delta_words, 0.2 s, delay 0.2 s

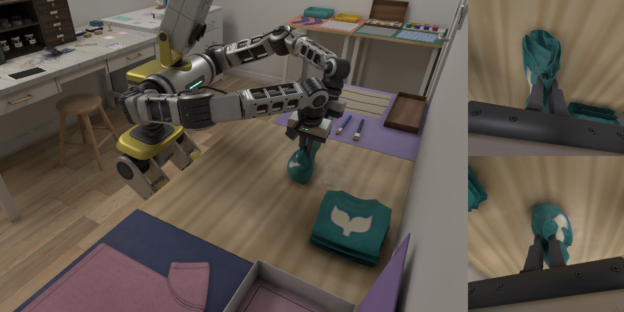R 214 542 838, 7 97 25, -87 -6 48, 10. L 265 544 936, -19 97 -17, 84 7 -54, 10. Base. Camera 660, 0 56 83, 100 -1 0

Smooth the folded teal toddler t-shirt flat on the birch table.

R up 3 away 2 close 2 L right 1 up 1 away 1 tipaway 0 close 3
